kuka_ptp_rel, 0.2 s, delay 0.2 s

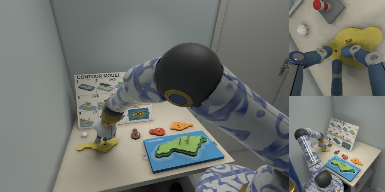R joints -78 50 -41 96 65 24 152, 481 452 52, 38 31 -87, -79 -38 -48, 17, tips 0 -17 147, 14 8 146, -14 8 146. Torso joints 519. Base. Camera -49 376 529, 86 -21 -46, -23 -97 1

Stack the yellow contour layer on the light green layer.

PTP_REL {A1 0.16, A2 1.44, A3 0.48, A4 -0.67, A5 0.19, A6 -0.56, A7 0.75}
GRIP(17.2)
